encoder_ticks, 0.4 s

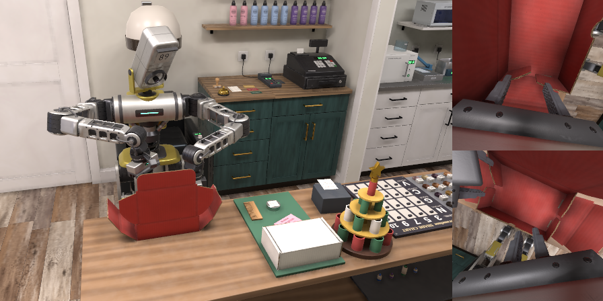R joints 104 24 -100 90 107 -77 26, 465 -41 145, 2 16 -99, 61 -78 -12, 20. L joints 91 26 -94 80 90 -85 -39, 517 113 76, 4 0 -100, -100 6 -4, 63. Torso joints 405. Base. Camera 1706 -110 906, -86 25 -44, 26 97 3
3234,2322,911,3072,3260,1169,2345,20,3081,2343,977,2957,3072,1080,1602,63,405,0,0,2048

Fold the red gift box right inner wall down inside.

3267,2419,892,3044,3279,1108,2404,20,3060,2336,966,2945,3074,1086,1590,64,406,0,0,2048
